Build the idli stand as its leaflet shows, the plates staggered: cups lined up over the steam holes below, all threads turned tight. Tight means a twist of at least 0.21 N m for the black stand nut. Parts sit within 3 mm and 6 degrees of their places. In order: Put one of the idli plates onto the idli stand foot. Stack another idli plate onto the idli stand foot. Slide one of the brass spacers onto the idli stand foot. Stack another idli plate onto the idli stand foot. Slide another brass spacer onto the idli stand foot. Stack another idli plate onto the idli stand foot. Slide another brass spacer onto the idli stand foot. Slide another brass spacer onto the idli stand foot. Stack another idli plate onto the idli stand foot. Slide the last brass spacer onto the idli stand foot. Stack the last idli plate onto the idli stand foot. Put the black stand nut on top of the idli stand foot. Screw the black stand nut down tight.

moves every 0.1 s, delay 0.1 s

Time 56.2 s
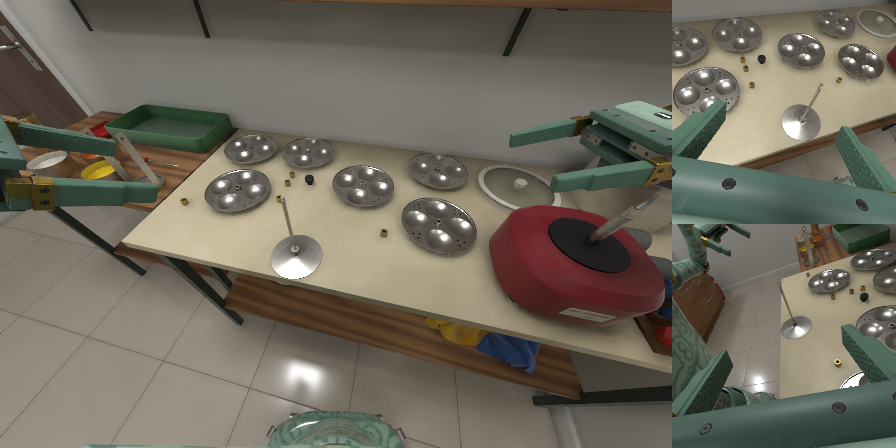C549 R563538317406533510515512598110e619570260 L437536308549561562575506434110e363548245

hold
B501502498
B505509494
L499500500 B510517489
B515525484
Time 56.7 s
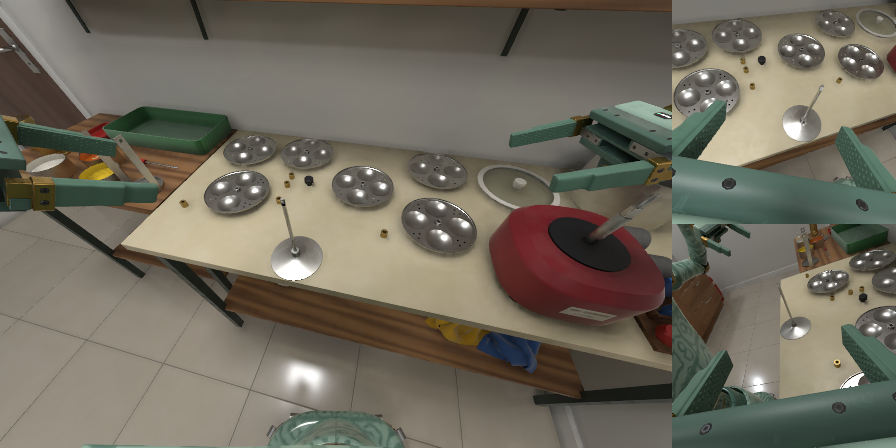C549 R563538317406533510515512598110e619570261 L437535308549561562575507435110e363548244

B519532479
B523538475
R499499499 B526542472
B527545471
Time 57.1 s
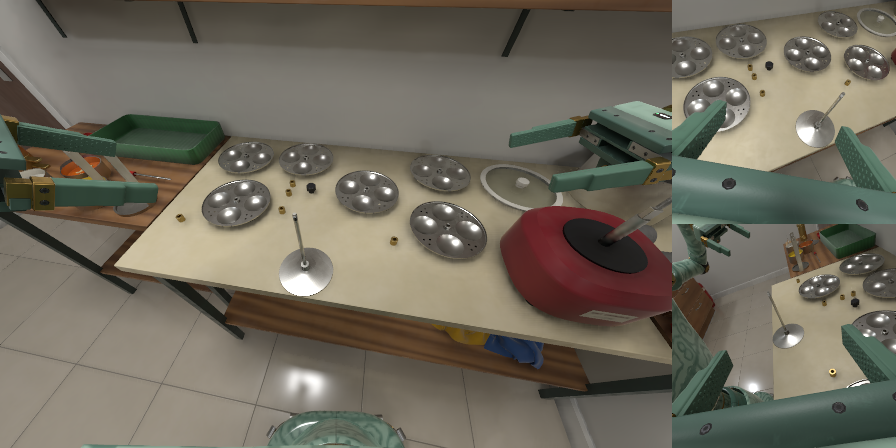C549 R563538317406533510515512598110e620570260 L437535308549561562575506435110e365548242

B528545470
B527543471
B525541473
B521536477
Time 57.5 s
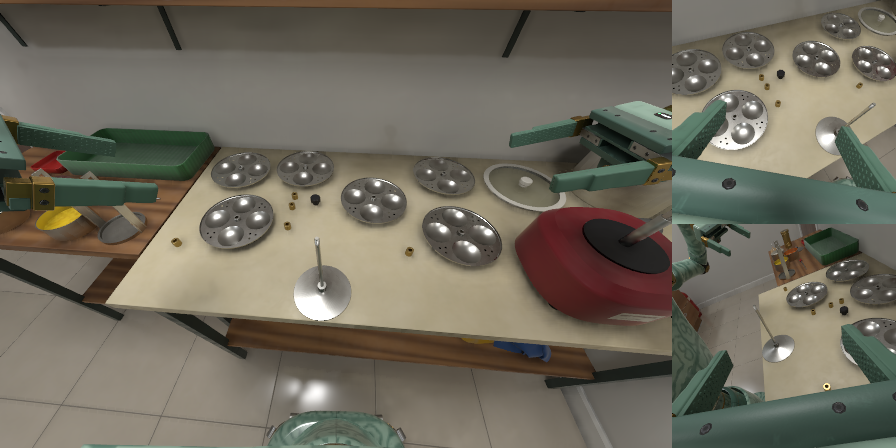C549 R563538317406533510515512598110e620570260 L437536308549561562575506434110e365548242

B517529481
B513522486
B508514491
hold
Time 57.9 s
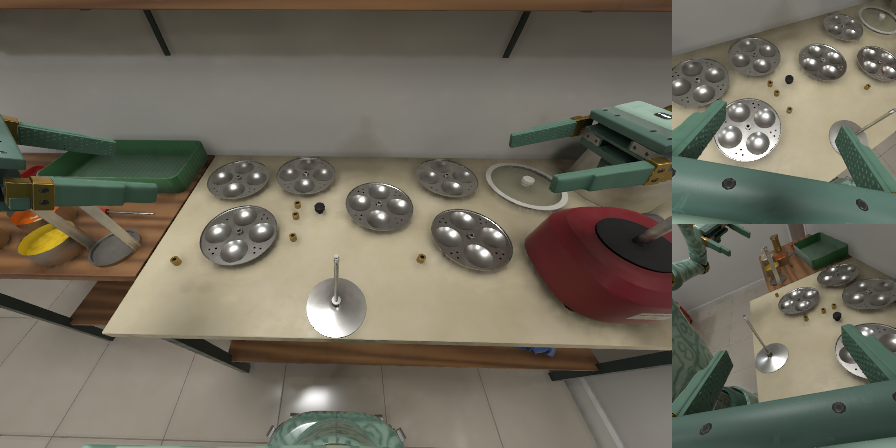C549 R563538317406533510515512598110e620570260 L437536308549561562575506434110e364548244

hold
hold
hold
hold
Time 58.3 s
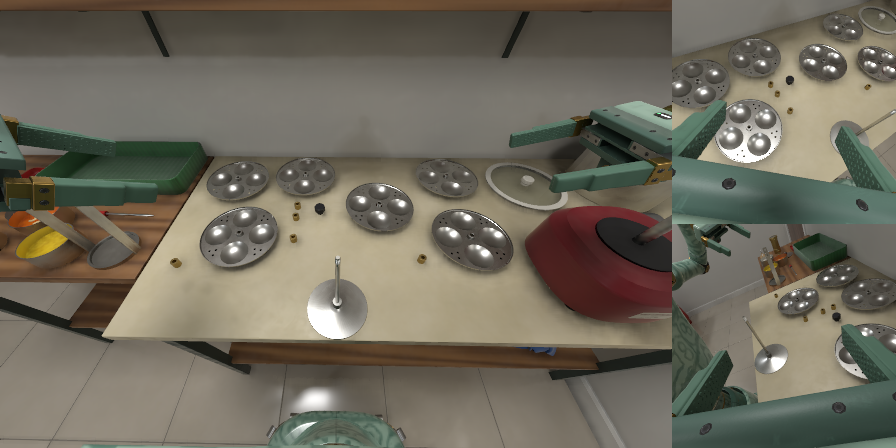C549 R563538317406533510515512598110e619570260 L437535308549561562575506434110e363548245

hold
hold
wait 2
L500499500
L499499503499499499500
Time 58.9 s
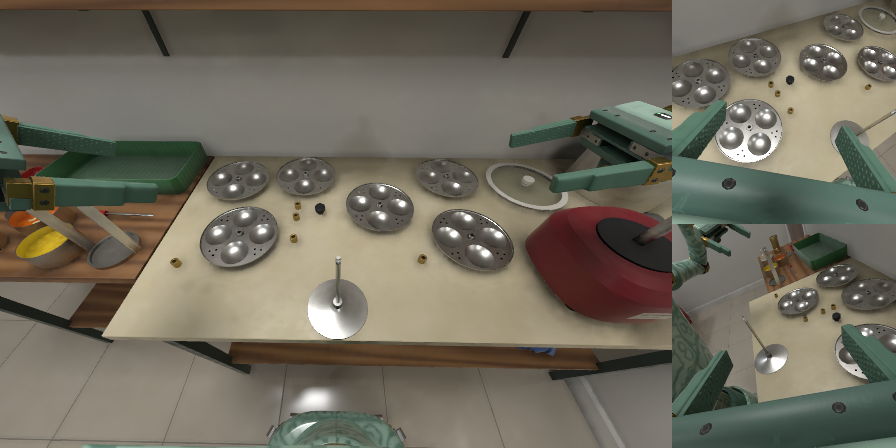C549 R563538317406533510515512598110e619570260 L437536308549561562575506434110e363548245

L497500508498497497500e503505507
L496500514497494494500e505510512
L496501519495493493500e506509516
L496501524493492492500e508508520
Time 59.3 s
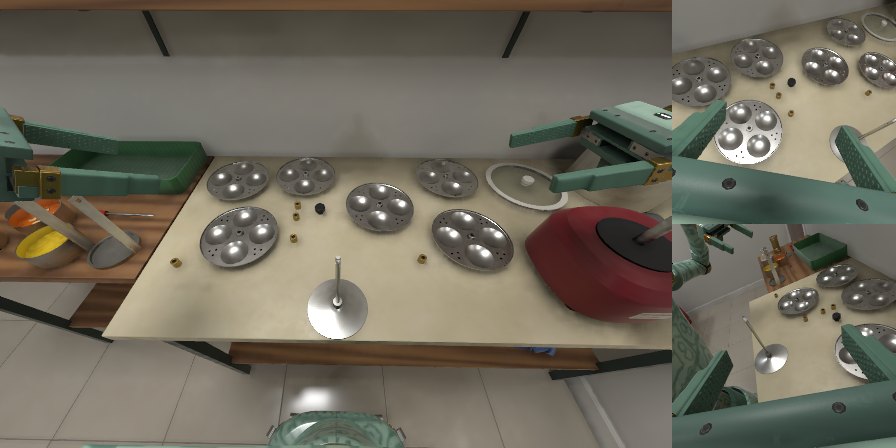C549 R563538317406533510515512598110e619570260 L436535312549561563578501438110e364550247

L498502528492490492500e510507525
L501504531492489493500e513506530
L507507534490490493500e515505534
L514510537489490493500e519502538
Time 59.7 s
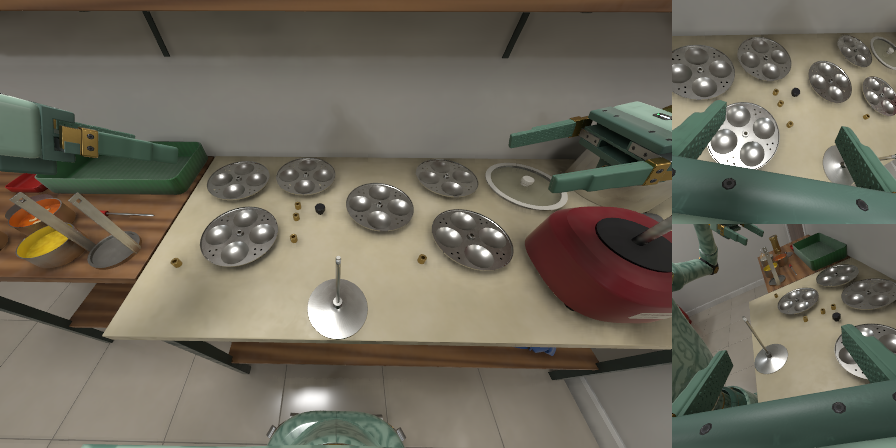C549 R563538317406533510515512598110e619570260 L435537324547562562585485450110e368553258

L521513537488490495500
L526513536489490499500
L528512535490489502500e526486541
L529510533492488505500e527479538
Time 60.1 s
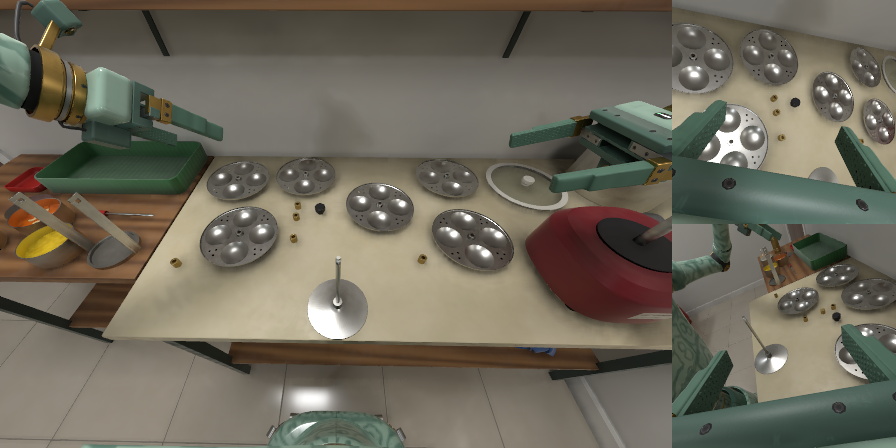C549 R563538317406533510515512598110e619570260 L443542340543570557590472467110e378552275

L527508529494488508500e527476534
L524505526497488510500e527474530
L519502524499488511500e525473525
L514499522502489511500e523473520
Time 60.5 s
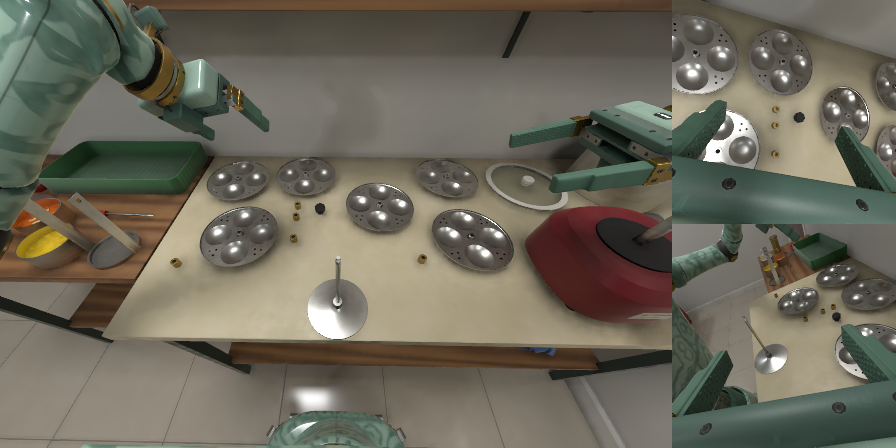C549 R563538317406533510515512598110e619570260 L454546353525579556597479486110e389542290

L510496518503490510500e521475516
L507495515504490509500e518478512
L503494511504492508500e514482508
L501495507503495506500e510487505
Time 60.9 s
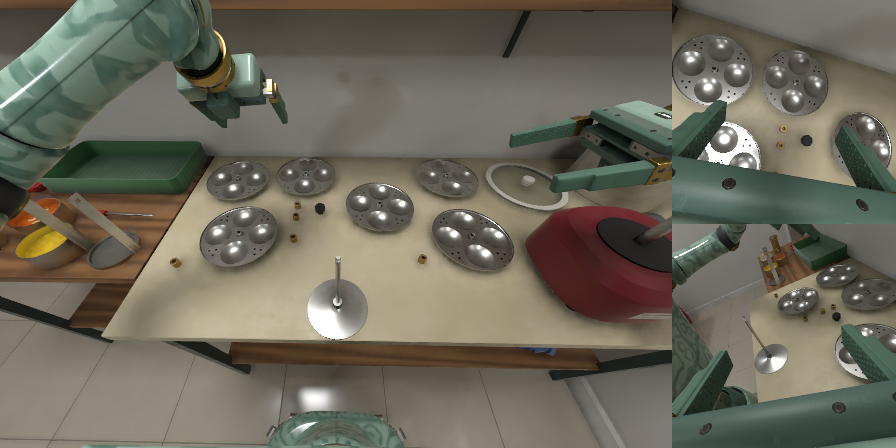C549 R563538317406533510515512598110e619570260 L459545361504580560600494501110e399531297

L500497504502497503500e505493502
hold
hold
L500499499
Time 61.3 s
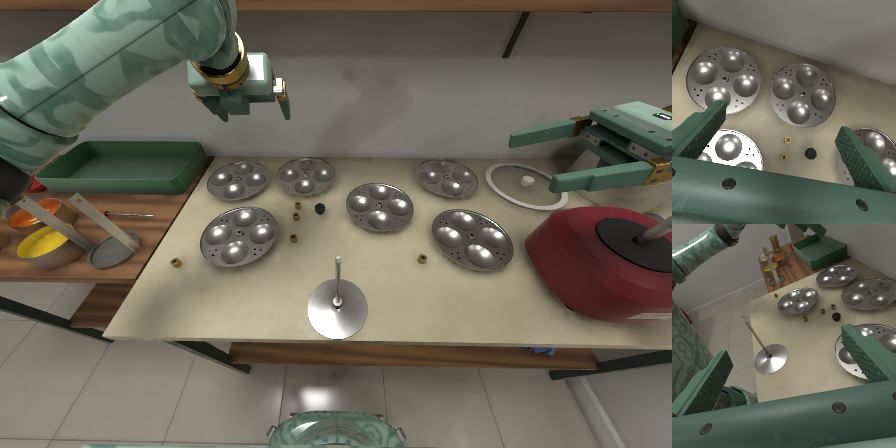C549 R563538317406533510515512598110e619570260 L459544364496578563600500506110e402528299

hold
hold
hold
L500499499
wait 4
R499497499501499501500
R497494498503499502500e502498500
R494491497505498502500e504496499
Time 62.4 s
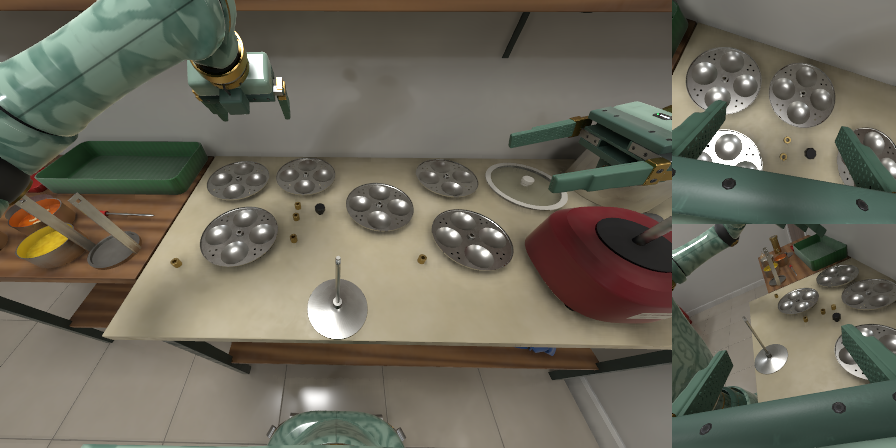C549 R563538317406532510515512598110e619570260 L459544364496578563600500506110e402528299

R492488496507497503500e504495499
R490483495508496505500e504494498
R489479494509496507500e505493498
R488476493510495509500e506492497
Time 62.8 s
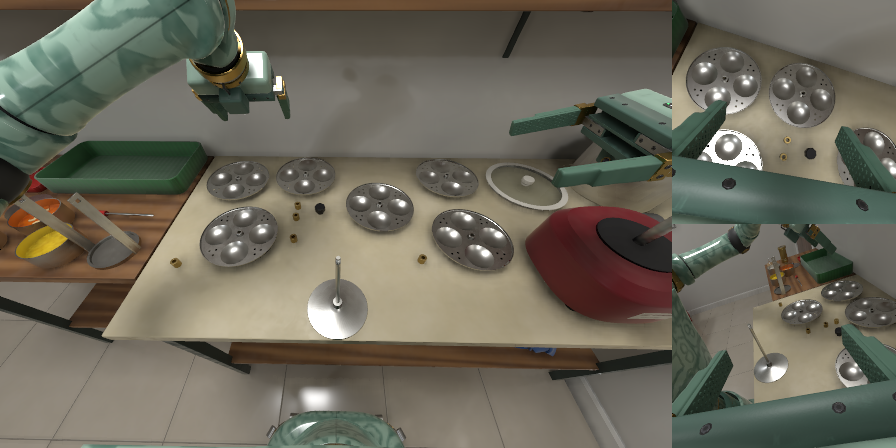C549 R560533316404528509511505599110e620568260 L459544364496578563600500506110e402528299

R487474492510495511500e507491496
R486469490510496513500e508490495
R486465490509497515500e508489495
R487463491508498516500e509487494
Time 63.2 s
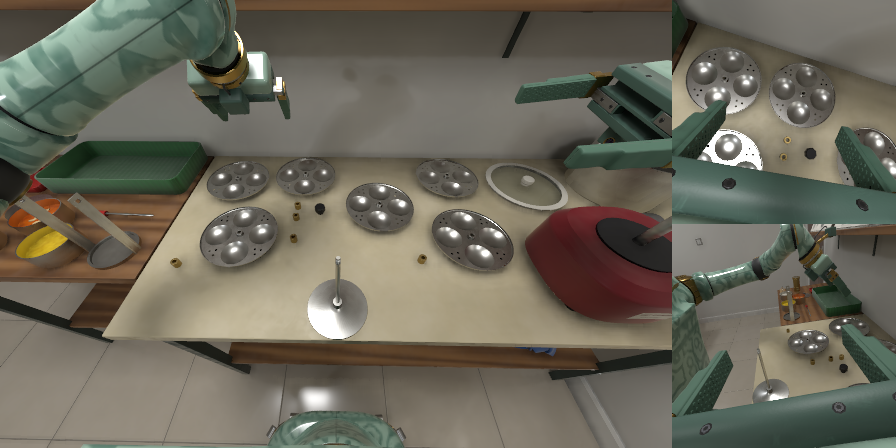C549 R554521313401511505504490599110e623564258 L459544364496578563600500506110e402528299

R489461492506499518500e509486494
R491459494504501519500e509486493
R494459498501503520500e509485492
R498460503498505521500e509485490
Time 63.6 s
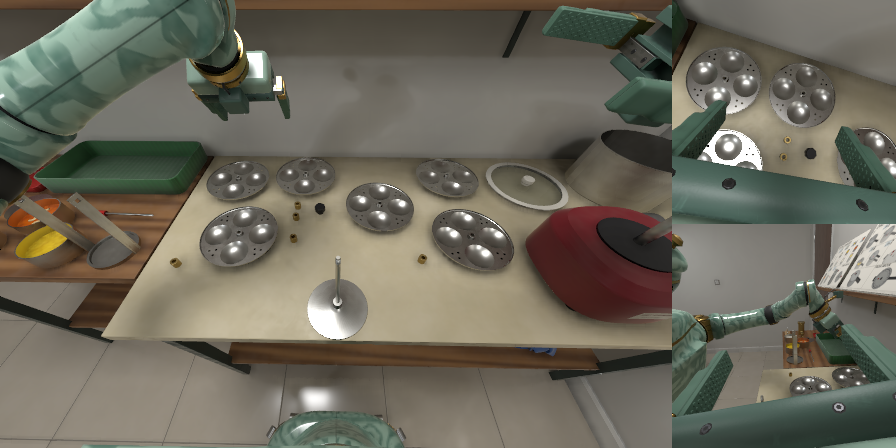C549 R549507310401489504506482598110e627557256 L459544364496578563600500506110e402528299

R502463510495508521500e508483491
R505468518492512520500e508484490
R508474525489515518500e507485491
R511481531486517516500e506485492
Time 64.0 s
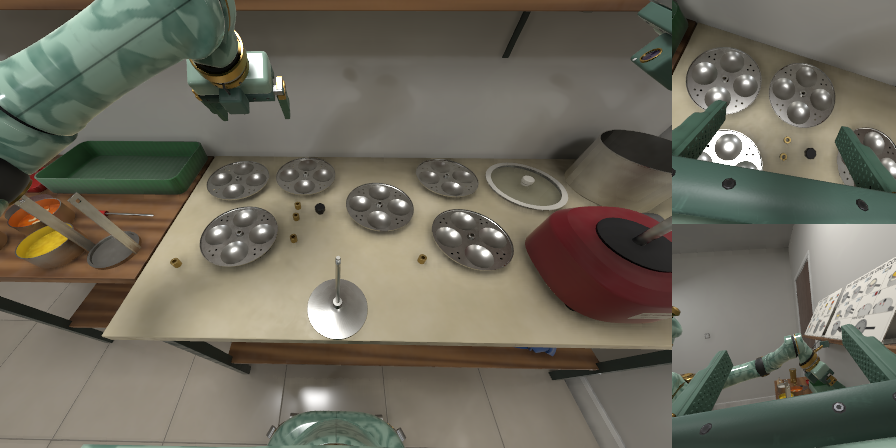C549 R549489314410459517522493597110e631550252 L459544364496578563600500506110e402528299

R514489536484520513500e505485493
R516498539482522509500e504487495
R516508538481522505500
R516518537479522500500e502488498
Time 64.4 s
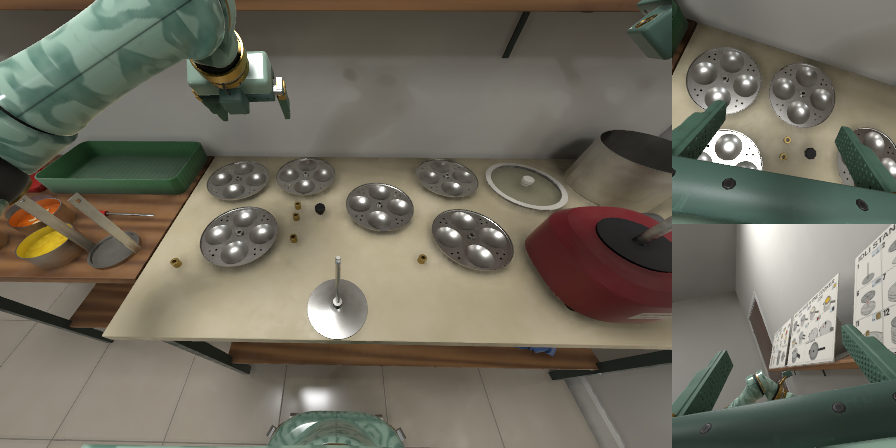C549 R555484329428452550547520586110e633544250 L459544364496578563600500506110e402528299

R514526531478521495500e503487497 L500499499
R510536524477518490500e501488500
R508541516477515487500e501490500
R506546509476512484500e501490500
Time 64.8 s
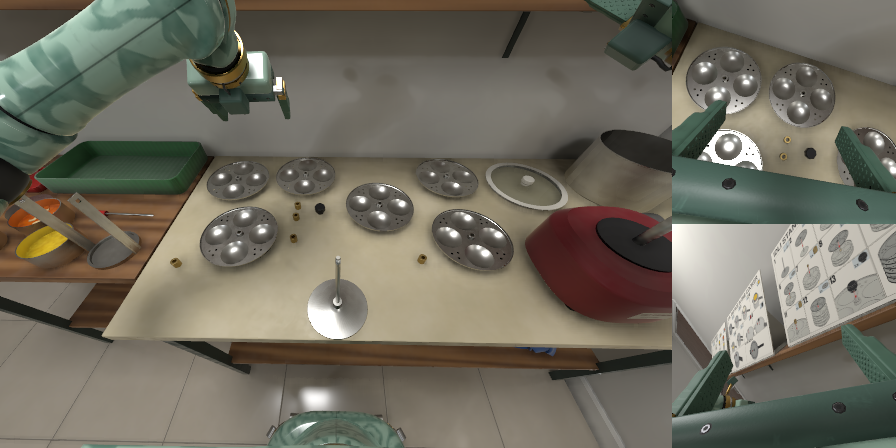C549 R560495342446476581571539559110e634539249 L459544364496578563600500506110e402528299

R504547499477508481500e500490501
R503547492477504479500
R503546486478500479500
R503544480479498479500
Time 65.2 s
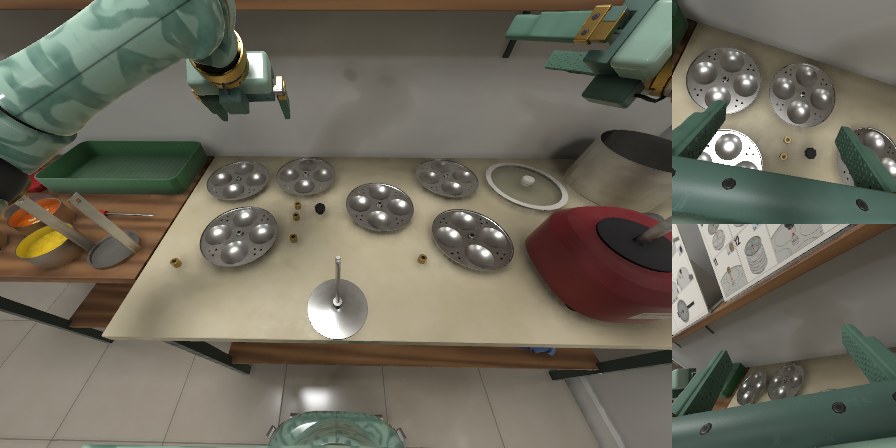C549 R562515343456518588587534536110e634535249 L459544364496578563600500506110e401528299

R503539476481496480500
R504534475483494481500
R504530475485493483500e500493499
R504525476487493484500e500494500
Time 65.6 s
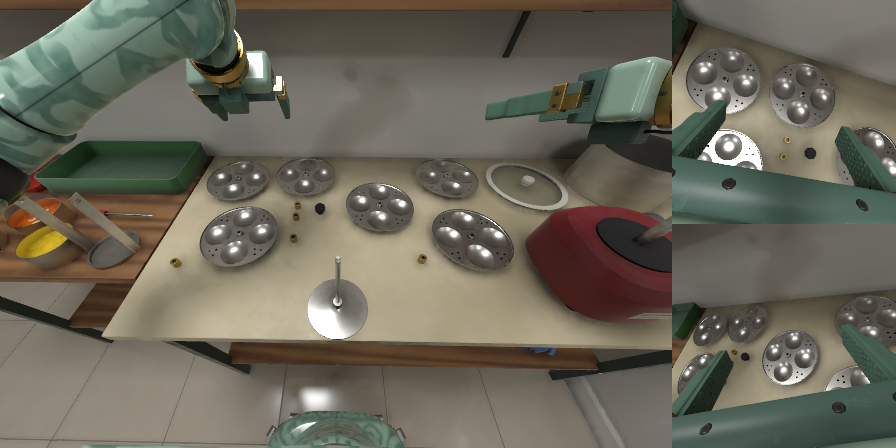C549 R564532334462553576592516535110e634533249 L459544364496578563600500506110e402528299

R504519477488493486500e500495501
R504515480490493489500
R504511484492494491500
R503509488494495493500
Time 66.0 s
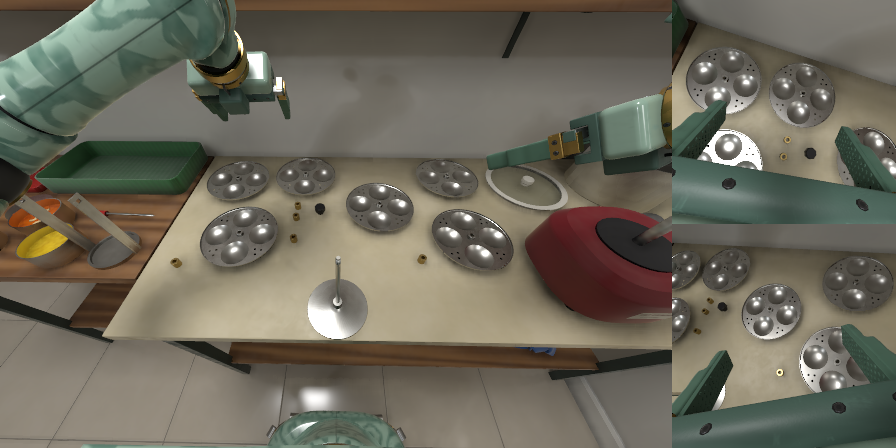C549 R566541324468572562590504543110e635531248 L459544364496578563600500506110e402528299

R501505492496497496500
R500502496498498498500
hold
R500500499500500500500
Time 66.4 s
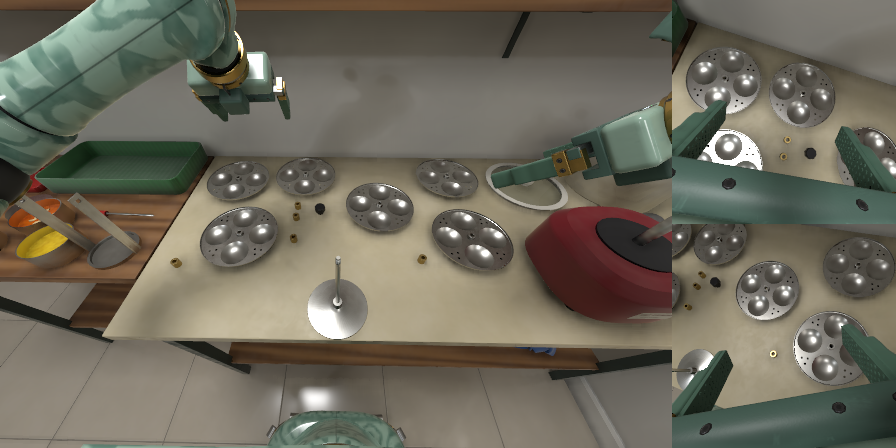C549 R567544321470578555588500548110e635530248 L459544364496578563600500506110e402528299

hold
hold
hold
L502508505500500500460
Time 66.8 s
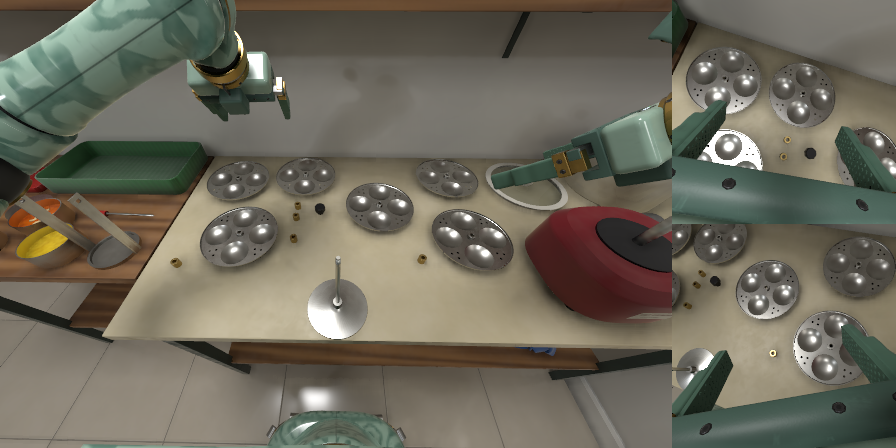C549 R567544321470578555588500548110e635530248 L459544364496578563600500506110e401528299

L505518512500500500460
L509530521500500500460
L512538527501500500463
L512542530
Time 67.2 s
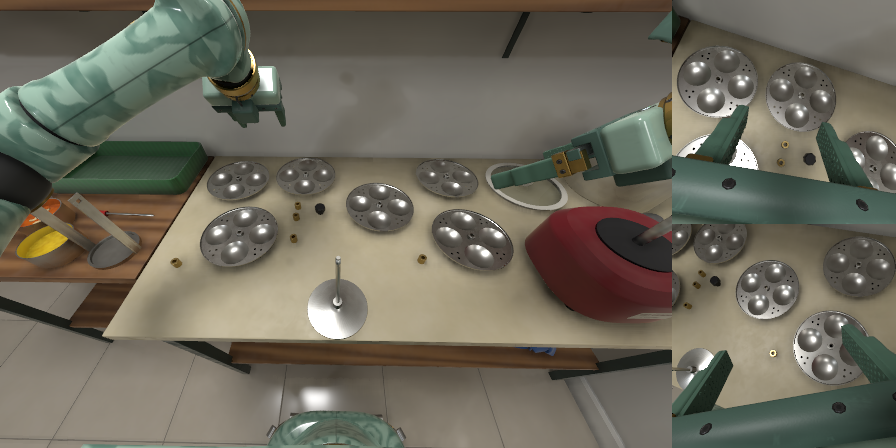C549 R567544321470578555588500548110e635530248 L461551369496578562600500506069e405532300

L512543530
L513543530
L513542530501501500500
L513542530
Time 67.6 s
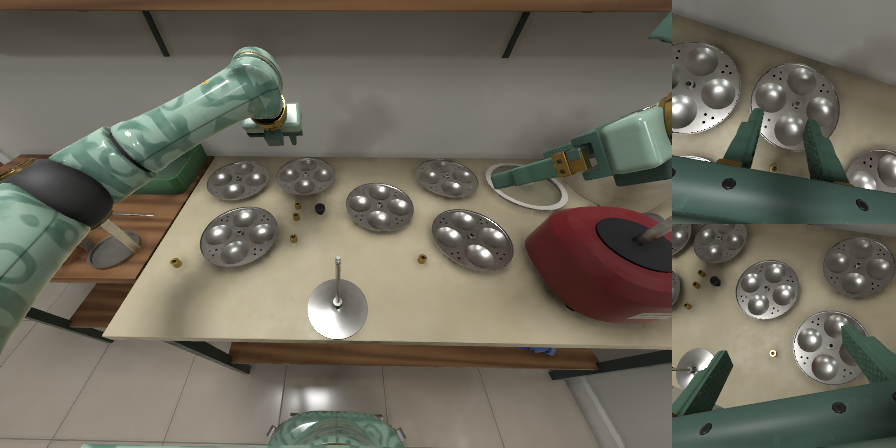C549 R567544321470578555588500548110e635530248 L467570382496578562600500506041e414543303

L513542530
L512540528
L510534524
L507523516
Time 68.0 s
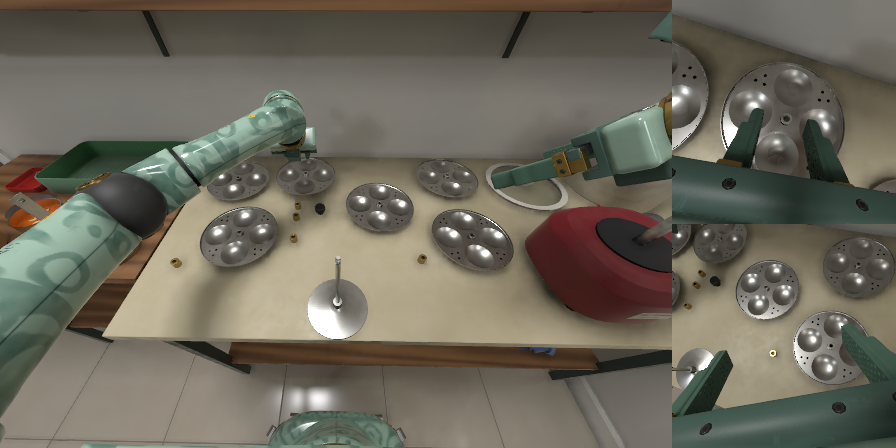C549 R567544321470578555588500548110e635530248 L472588395496578562600500506041e428549305

L504512509
L502504503
hold
hold
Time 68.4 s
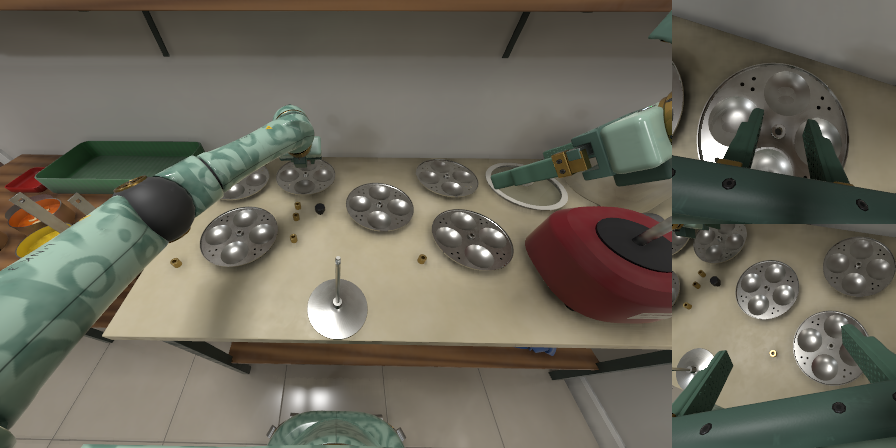C549 R567544321470578555588500548110e635530248 L474595400496578563600500505041e436550306

hold
L500499500
L500501500
L500509501
L500517502
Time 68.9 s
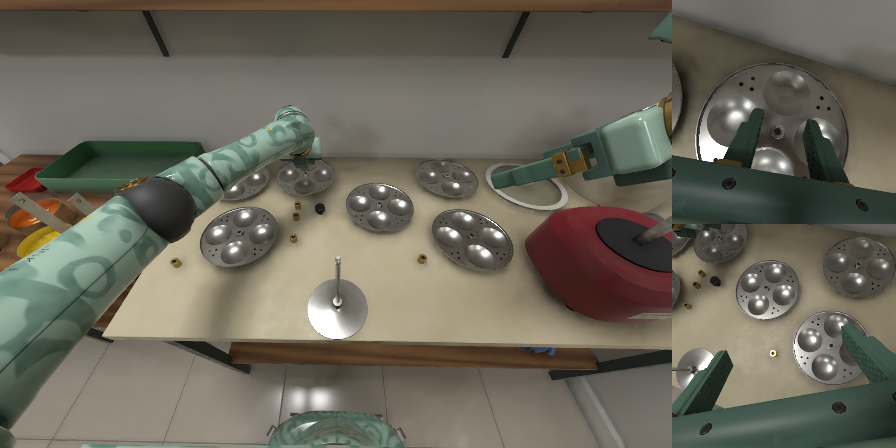C549 R567544321470578555588500548110e635530248 L474596400497577563600500505041e436550306

L500519502
L499517501
L499514499
L500511499
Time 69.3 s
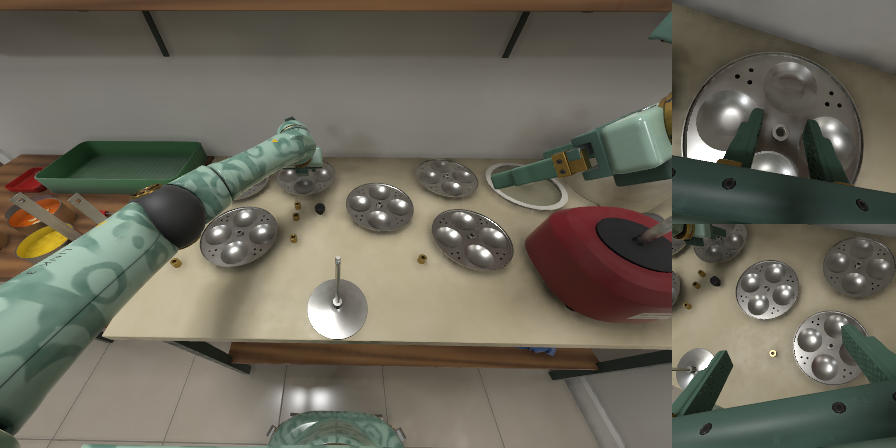C549 R567544321470578555588500548110e635530248 L474604401497578563600500505041e439553305

L500506500
L500502500
hold
hold
L499500499500500500460
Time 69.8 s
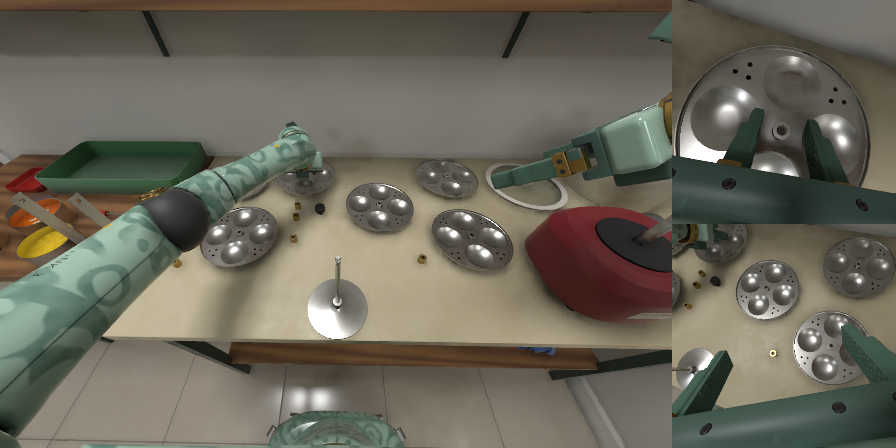C549 R567544321470578555588500548110e635530248 L474606401497577563600500505041e440554305

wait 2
L500501500
L500500500
hold
L500495500
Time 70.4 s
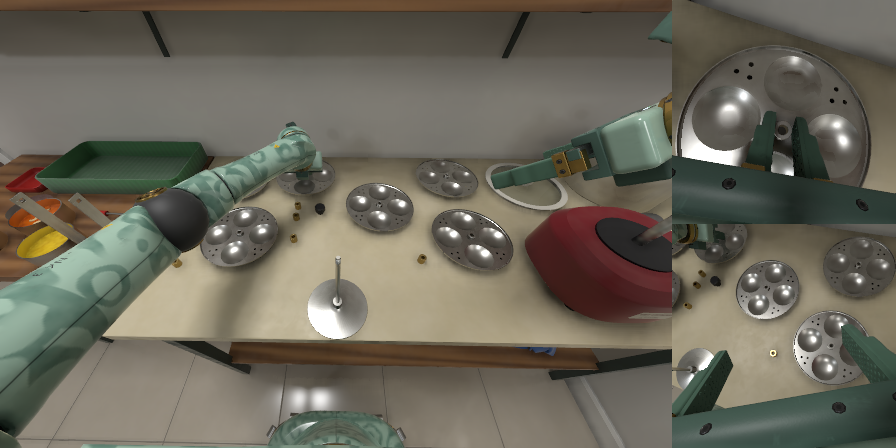C549 R567544321470578555588500548110e635530248 L474606401497577563600500505017e440554305

L500487500
L500477500
L500471499
L501474499
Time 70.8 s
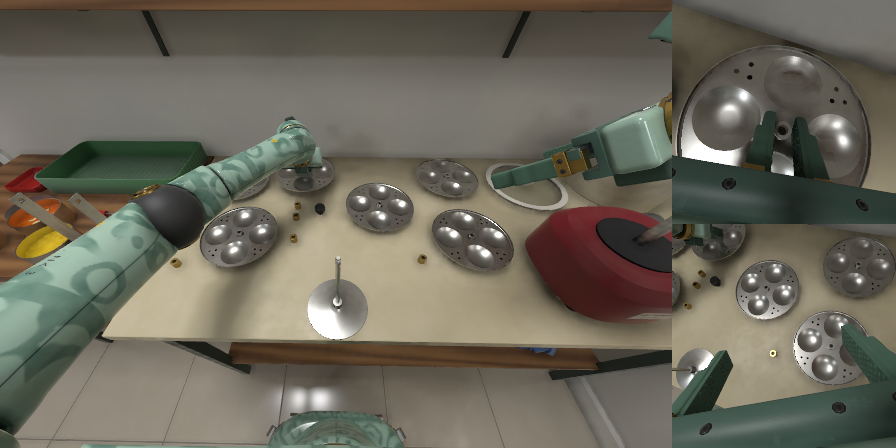C549 R567544321470578555588500548110e635530248 L474601401497577563600500505017e438553305

hold
hold
L500499500
hold
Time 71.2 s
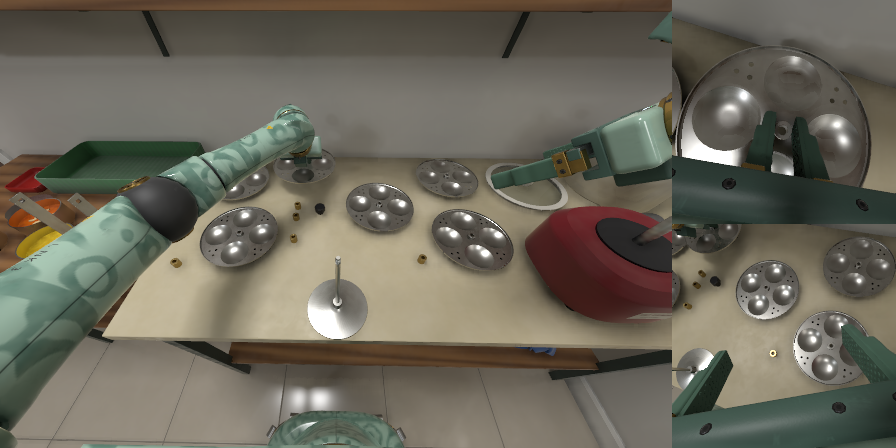C549 R567544321470578555588500548110e635530248 L474595401497578563600500505017e437550305

L501496495500502500500
L503492488500505500500
L505486479500510500500e469500498
L508480469500514500500
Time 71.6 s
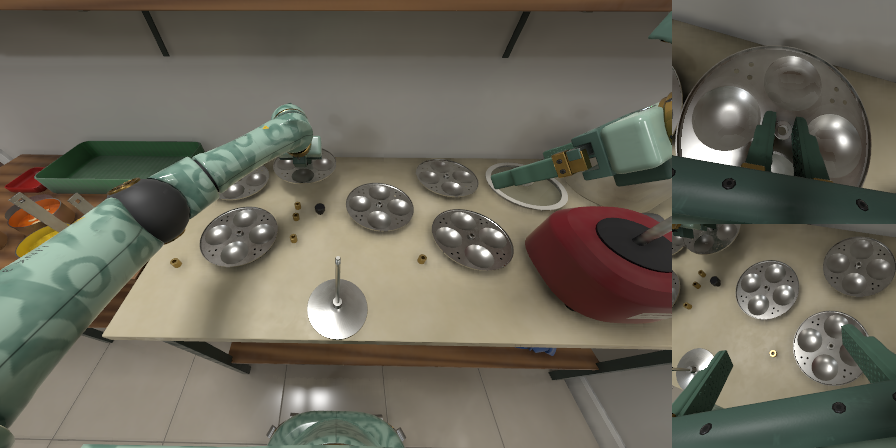C549 R567544321470578555588500548110e635530248 L475594399499577563600500502017e433551305

L510477462500517500500
L511475459499519500500
L511476459499519500500
L511476459499519500500
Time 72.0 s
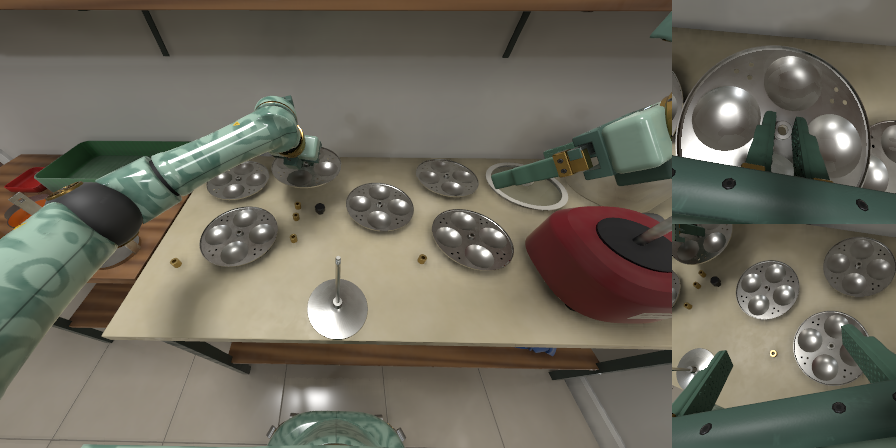C549 R567544321470578555588500548110e635530248 L479583382515577562597500475017e417550303

L510476460499518500500
L510475459500518500500
L511475458500519500500
L511476459499519500500
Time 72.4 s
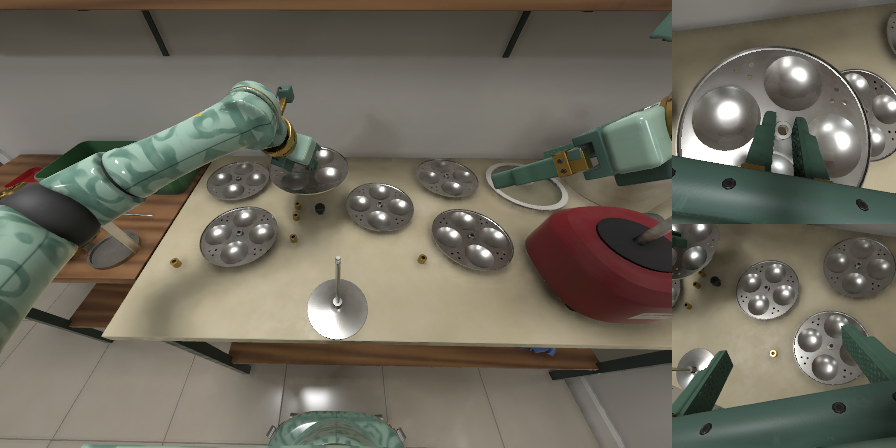C549 R567544321470578555588500548110e635530248 L483574367529577556589501453017e406547299

L511476459499519500500
L511476458500519500500
L510476458500519500500
L510476458499518500500
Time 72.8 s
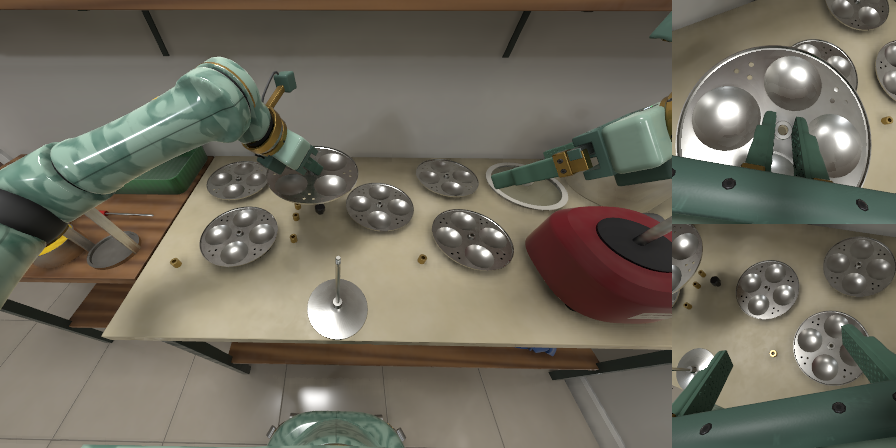C549 R567544321470578555588500548110e635530248 L488563347545577545570501429017e400543297

L510478457499518500500
L511480455499519500500
L510483454500519499500
L510488454500519499500
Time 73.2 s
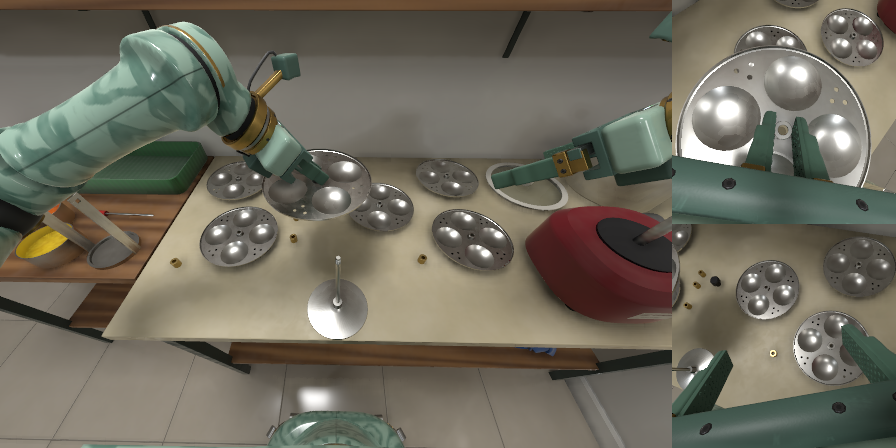C549 R567544321470578555588500548110e635530248 L492556331553578533552501414017e397539296

L510492453499519500500
L511495452499519500500
L511497452500519500500
L510498452500518500500
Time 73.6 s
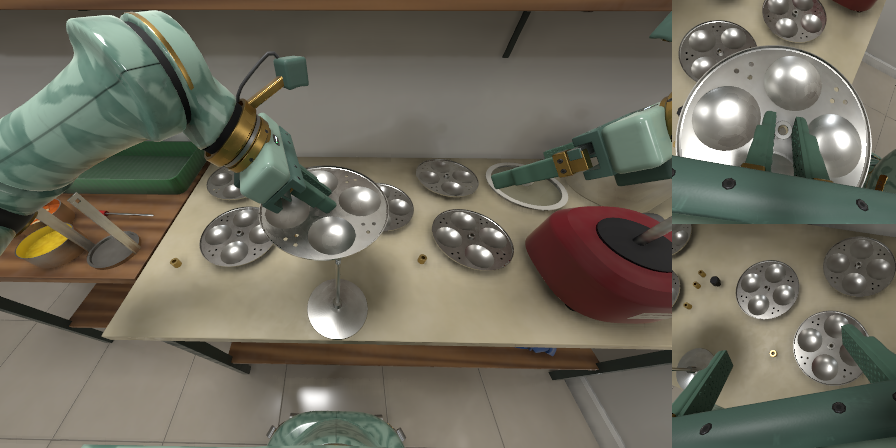C549 R567544321470578555588500548110e635530248 L496552312561578517527501404017e396537295

L508499458499516500500
L506499470499511500500
L504499482499507500500
hold
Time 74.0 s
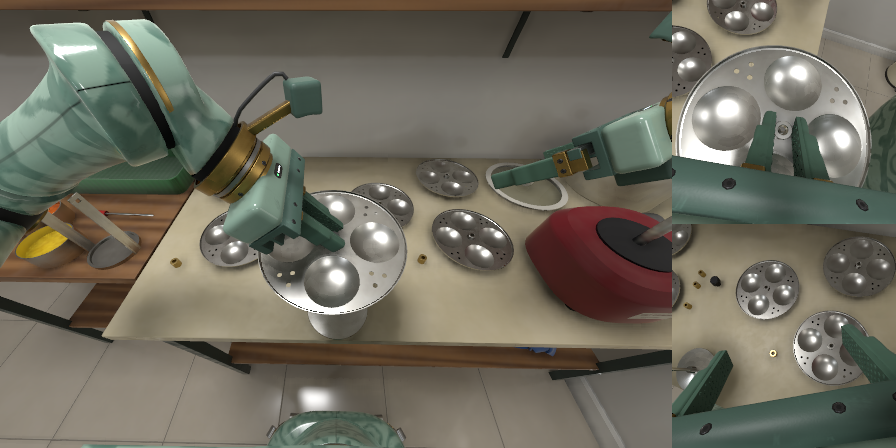C549 R567544321470578555588500548110e635530248 L499552294563578503504500400017e398537297

hold
hold
L503506501
L505513501
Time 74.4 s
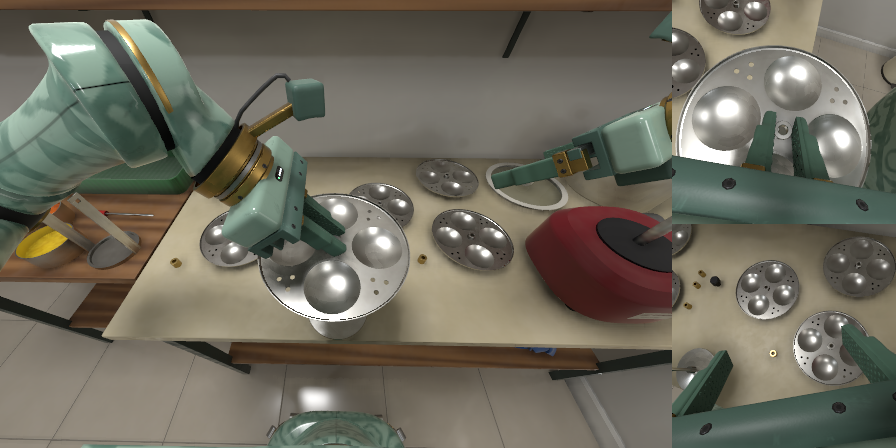C549 R567544321470578555588500548110e635530248 L499552293563578501502500400017e399537297

L505515501
L502513500
L500511499
L500510500
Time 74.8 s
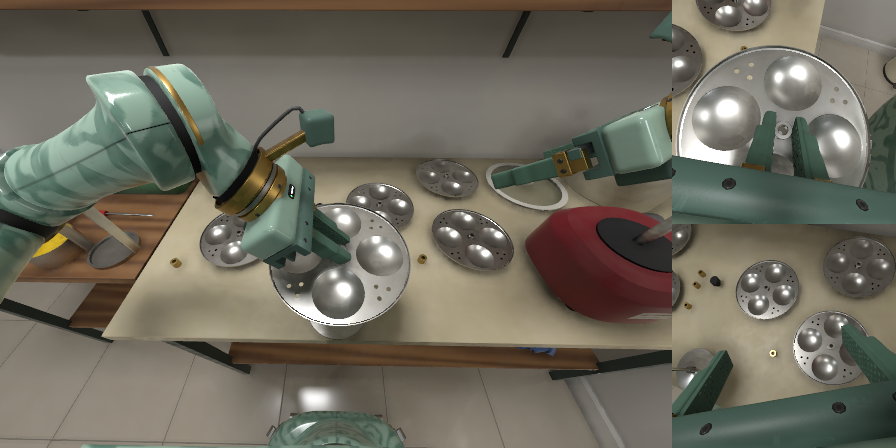C549 R567544321470578555588500548110e635530248 L501558294563578501502500400017e400542297

L500506500
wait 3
L500499499
hold
L500501499
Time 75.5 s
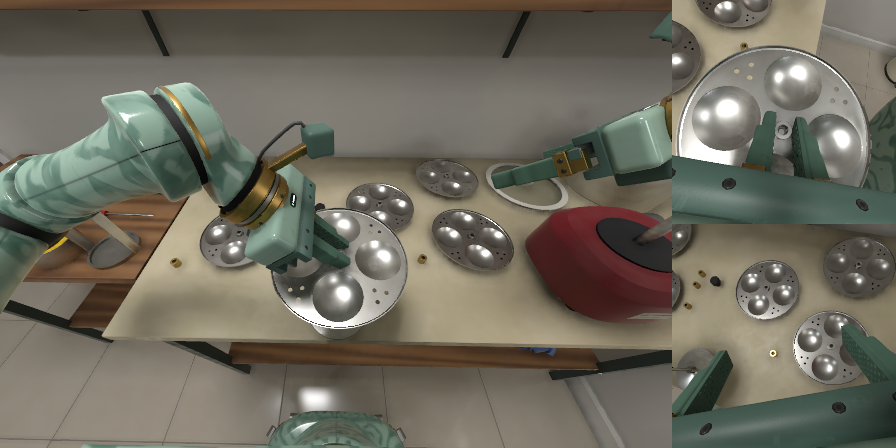C549 R567544321470578555588500548110e635530248 L501561294563578501502500400017e400544297

L500503499
L500506499
L500507499
L500507499
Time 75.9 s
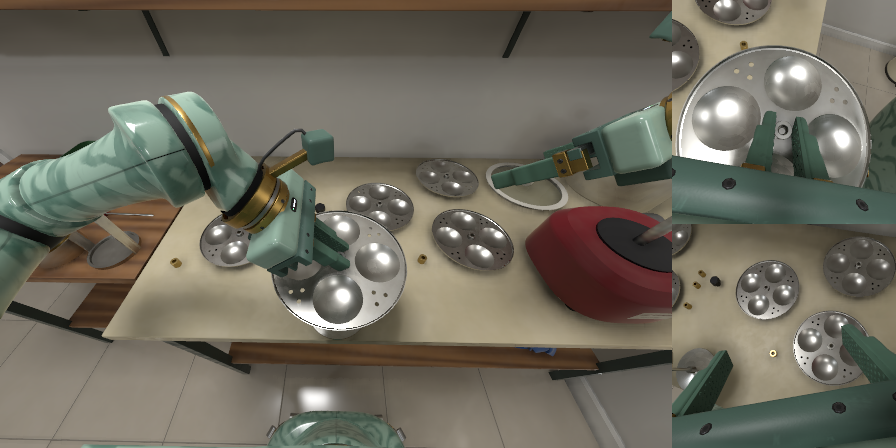C549 R567544321470578555588500548110e635530248 L501563294563578501502500400017e400546296

L500507499
L500507500
L500509500
L500510500
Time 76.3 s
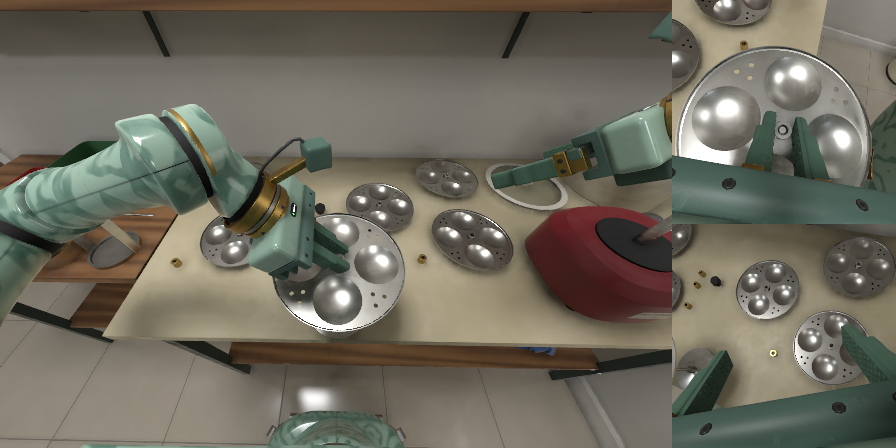C549 R567544321470578555588500548110e635530249 L501564294564577502502500400018e399548296

hold
hold
L500504500
L500491500
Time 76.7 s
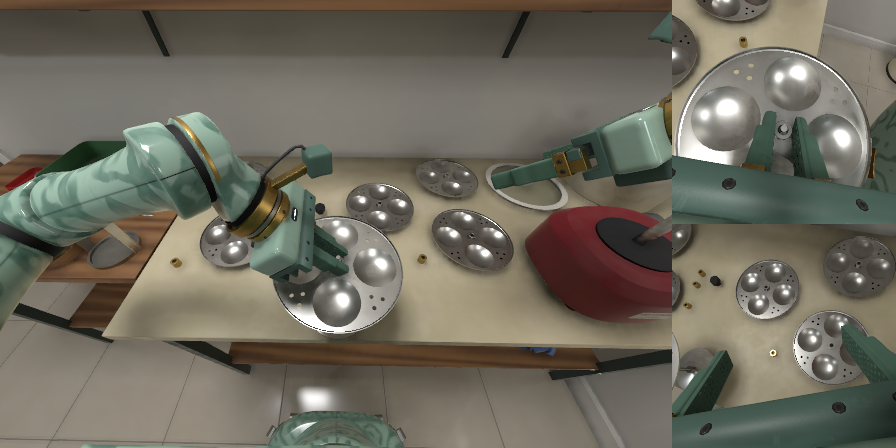C549 R567544321470578555588500548110e635530248 L501566294563578501502500400018e399549295

hold
R500499499
L500501500
L500502500
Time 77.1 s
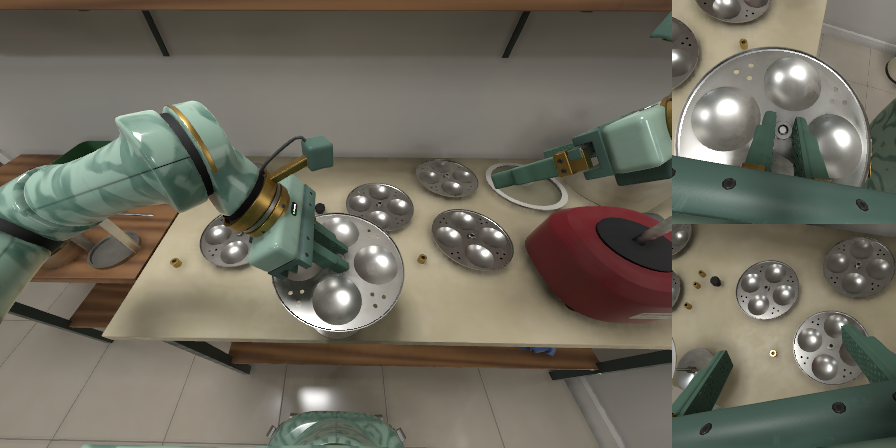C549 R567544321470578555588500548110e635530248 L501564294563578501502500400017e399547296

L500503500
L499503500
L499502499
hold
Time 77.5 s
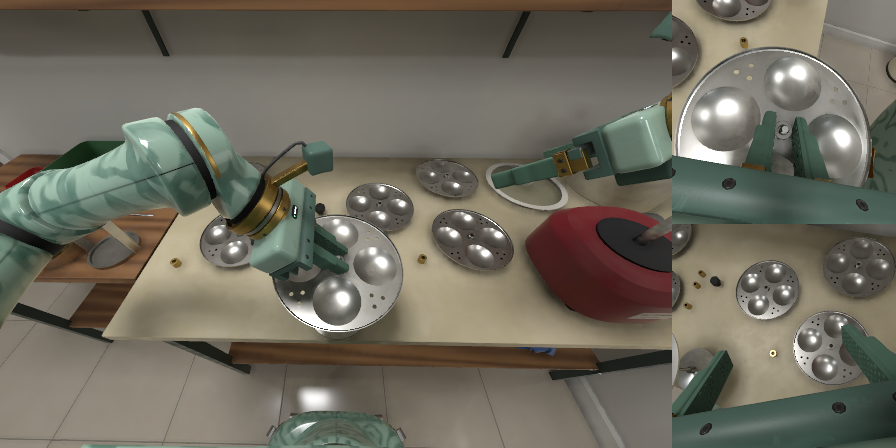C549 R567544321470578555588500548110e635530248 L501566294563578501502500400017e399548295

hold
hold
L500511500
L500524500
L500536500
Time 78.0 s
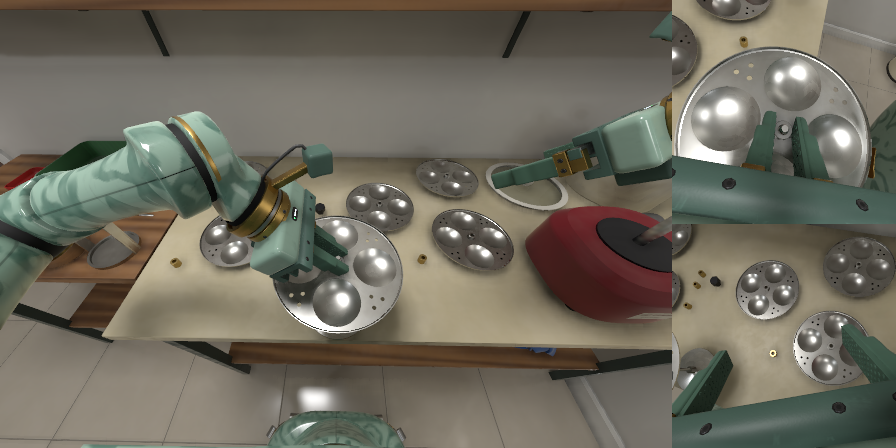C549 R567544321470578555588500548110e635530248 L501567294563578501502500400017e399550295

L499544500
L499547500
L499547499
L500543499
